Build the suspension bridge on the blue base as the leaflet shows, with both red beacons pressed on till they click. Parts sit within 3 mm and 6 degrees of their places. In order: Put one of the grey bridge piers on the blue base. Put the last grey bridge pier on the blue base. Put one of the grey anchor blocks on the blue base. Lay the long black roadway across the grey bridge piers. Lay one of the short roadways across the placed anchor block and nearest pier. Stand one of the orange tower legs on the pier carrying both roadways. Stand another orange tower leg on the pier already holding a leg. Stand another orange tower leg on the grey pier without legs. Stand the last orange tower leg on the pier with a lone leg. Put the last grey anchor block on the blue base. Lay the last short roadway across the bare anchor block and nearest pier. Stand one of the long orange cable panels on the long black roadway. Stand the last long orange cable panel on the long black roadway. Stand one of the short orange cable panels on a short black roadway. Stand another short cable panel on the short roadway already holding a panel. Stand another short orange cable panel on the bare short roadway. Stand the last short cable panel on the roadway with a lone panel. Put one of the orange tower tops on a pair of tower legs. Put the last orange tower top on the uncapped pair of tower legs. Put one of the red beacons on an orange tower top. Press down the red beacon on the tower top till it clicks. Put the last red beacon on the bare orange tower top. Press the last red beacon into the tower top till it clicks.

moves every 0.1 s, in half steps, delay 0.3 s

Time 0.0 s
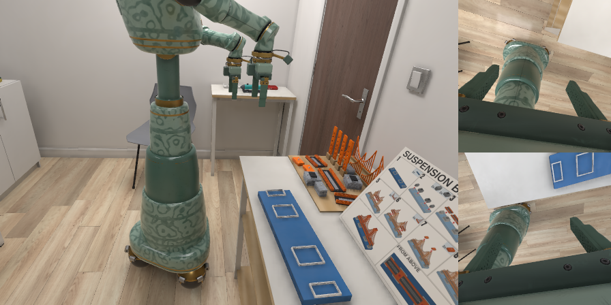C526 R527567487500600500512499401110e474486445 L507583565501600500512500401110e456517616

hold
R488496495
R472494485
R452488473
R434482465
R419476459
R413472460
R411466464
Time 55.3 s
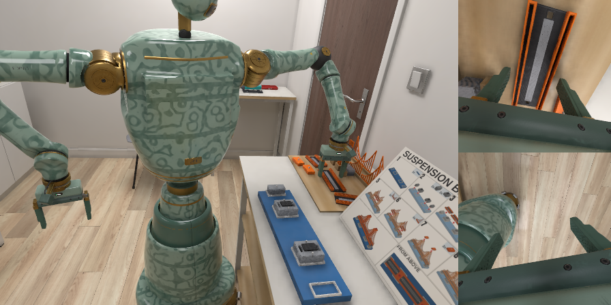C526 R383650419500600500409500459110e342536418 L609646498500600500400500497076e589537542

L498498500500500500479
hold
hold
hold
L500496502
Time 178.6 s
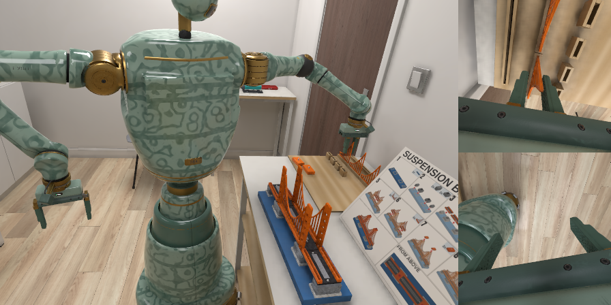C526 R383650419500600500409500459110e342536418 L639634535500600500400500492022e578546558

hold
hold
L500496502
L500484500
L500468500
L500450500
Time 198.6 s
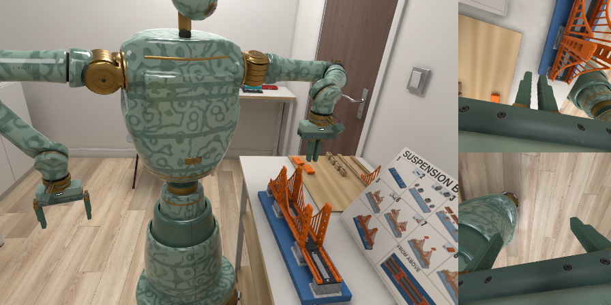C526 R384650419500600500409500459110e342536418 L577605456500600499401499486011e596544526

L607512546
L607512546502502500500
L607510546502502500500
L606510544500504498500e497504509
L606512544
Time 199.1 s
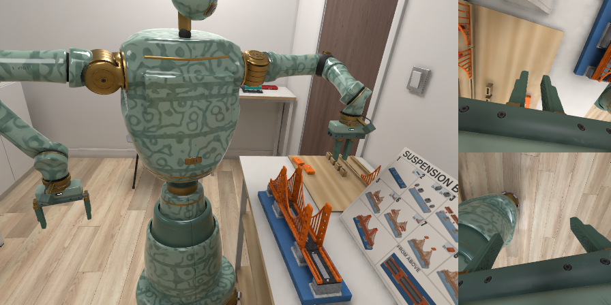C526 R383650419500600500409500459110e342536418 L605608468499600499401499488022e592540538

L606512544500502498500
L602514542502502500500
L591524538
L574536531502502498500
L543540517
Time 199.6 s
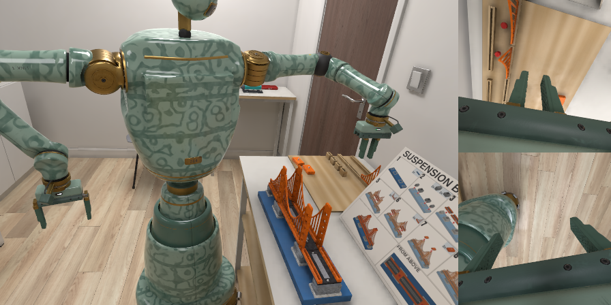C526 R383650419500600500409500459110e342536418 L632612479499600500400499490022e592541537

L517536503500502498500
L502520498
L500506498
hold
hold
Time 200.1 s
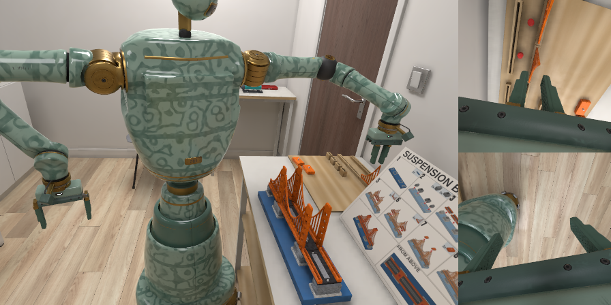C526 R383650419500600500409500459110e342536418 L643620484499600500400499491022e594543533

L500518498
L500536498
L500550500
L500552500
L498546500
L498534498
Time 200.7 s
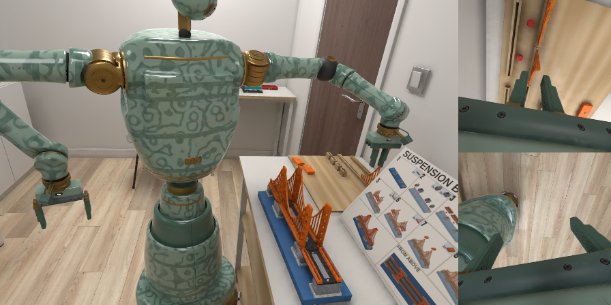C526 R383650419500600500409500459110e342536418 L643625483500600500400500491022e595545531

L500518500
hold
hold
L498498500500500500484
hold
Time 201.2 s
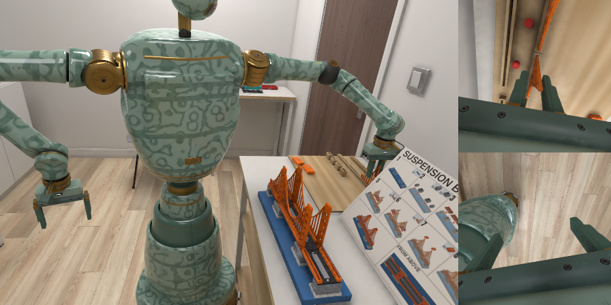C526 R383650419500600500409500459110e342536418 L643634483500600500400500491022e596547528

hold
hold
L500498500
L500484500
L500466500
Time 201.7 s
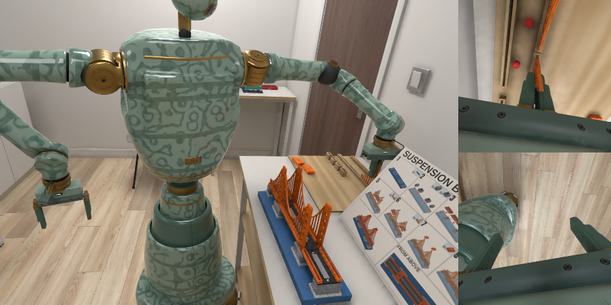C526 R383650419500600500409500459110e342536418 L643634483500600500400500491004e596547528

L500448502
L500436500
L498440500
L500450500
L500472500
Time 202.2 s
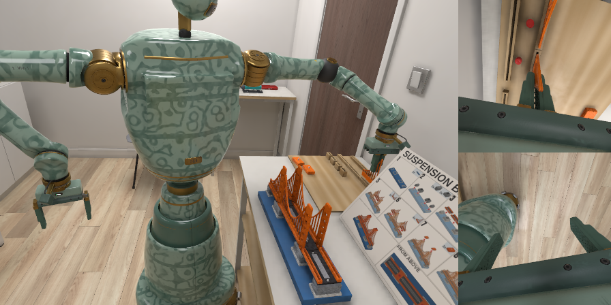C526 R383650419500600500409500459110e342536418 L643624483500600500400500492004e595544531

hold
hold
hold
L484492486500514500497
L465482469500530500500
L445470450500546500500
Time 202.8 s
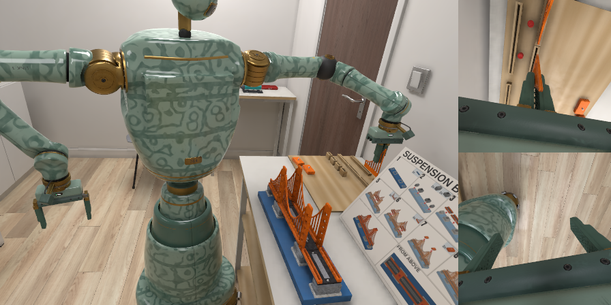C526 R383650419500600500409500459110e342536418 L643618483500600500400500491004e594543533

L431464436500558500507
L424462427500566502500
L421462426500568502500
L419460424500568502500
L419458424500568502500
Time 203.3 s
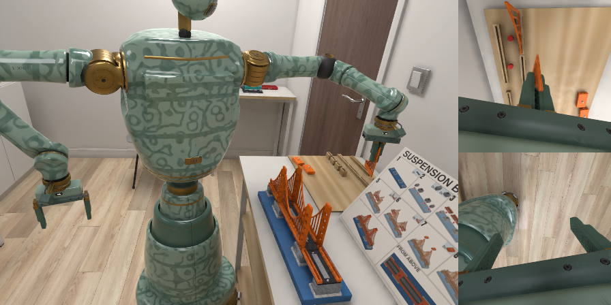C526 R383650419500600500409500459110e342536418 L631611472501600500404501528004e594542533

L419460424500570502500
L421460424500568502500e517506445
L423460421498568502500
L426458419498568500500
L428462418500568500500
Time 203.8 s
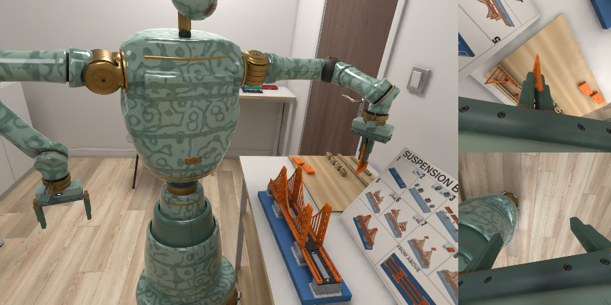C526 R383650419500600500409500459110e342536418 L610601452500600501438500579004e597545522

L432460418500568500500
L432460416500570502500
L433458413498568502500
L435458411498568500500
L439460411498568500500
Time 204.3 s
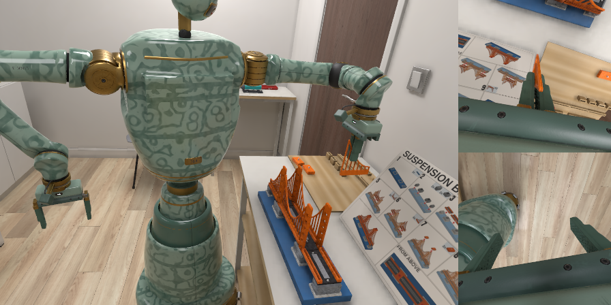C526 R383650419500600500409500459110e342536418 L591590431500600501496499600004e600545500

L441460408500568500500
L442460406500568500500
L442460406498568500500
L442460406498570502500
L445462408498568500500
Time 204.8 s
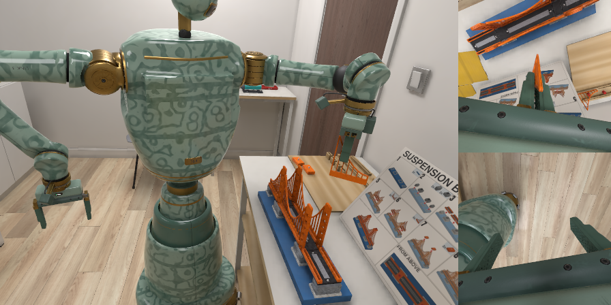C526 R383650419500600500409500459110e342536418 L573579405500600501560499580004e593542472

L445472408498566500500e429486412
L450508415498562500500e431504426
L458546428498554500500e438536441
L475584455498534500500e460570468
L491608481498514500500
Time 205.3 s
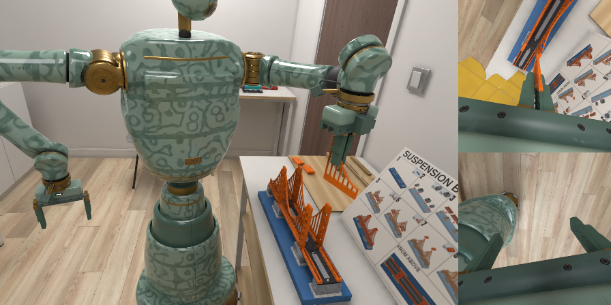C526 R383650419500600500409500459110e342536418 L559572381500600501595500530004e576540447

L499620496
L502620502
L502612502
L501604504498500498500
L500580502
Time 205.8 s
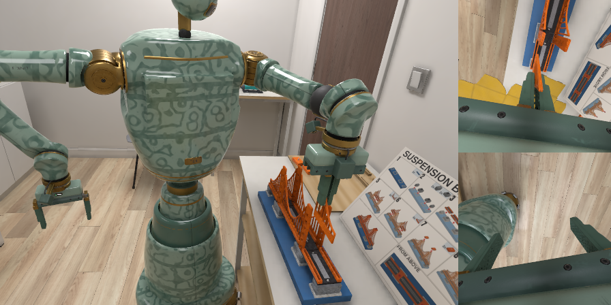C526 R384650419500600500409500459110e342536418 L555596375499600501599500515004e569559444

L500554502
L500526502
hold
hold
hold
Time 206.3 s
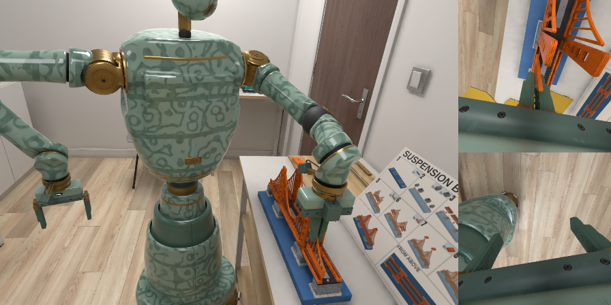C526 R383650419500600500409500459110e342536418 L555617375500600500599500515004e567570446

L500498500
hold
L501500504
L499502508
L500504512498500498500
L500504512
L500504510
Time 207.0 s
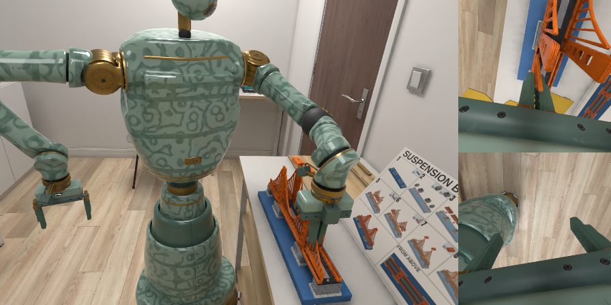C526 R383650419500600500409500459110e342536418 L555617376500600500599500515004e568570447

hold
L500502502
L500504500
L500508500
L500508502
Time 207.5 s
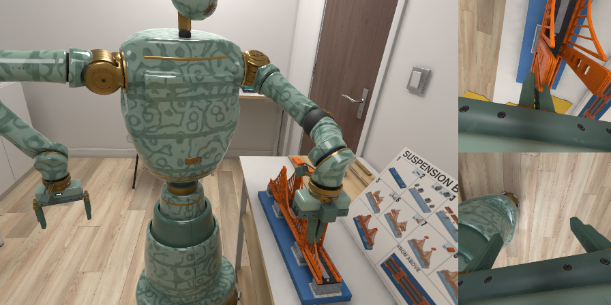C526 R383650419500600500409500459110e342536418 L555619377501600499599499515004e569571449

L500500500
hold
hold
L500500502
hold
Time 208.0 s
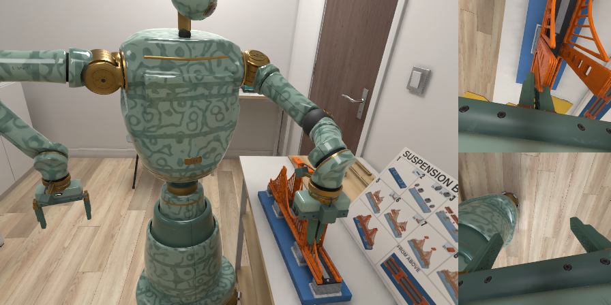C526 R383650419500600500409500459110e342536418 L555619377501600499599499515004e569571449

hold
hold
hold
L498500502
L496500503498498500500
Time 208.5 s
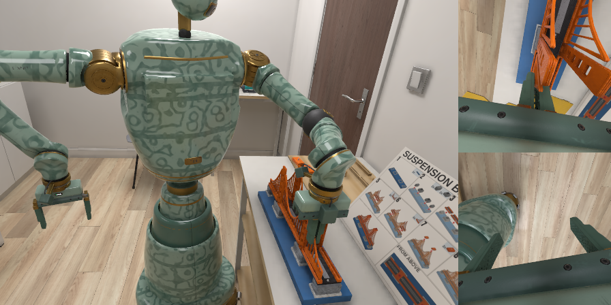C526 R383650419500600500409500459110e342536418 L555619377501600499599499515004e569571449

hold
L500500500
L502500500
L504500501
hold
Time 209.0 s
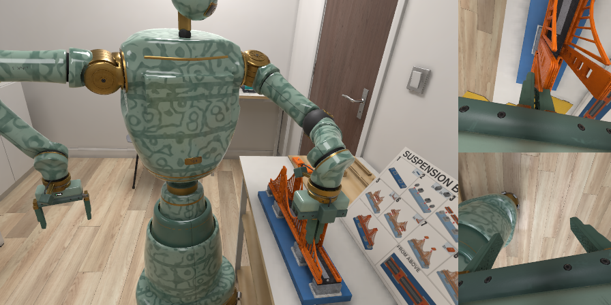C526 R383650419500600500409500459110e342536418 L555619378501600498599500516004e569572449

L504498501
hold
hold
L500500500
L498502500
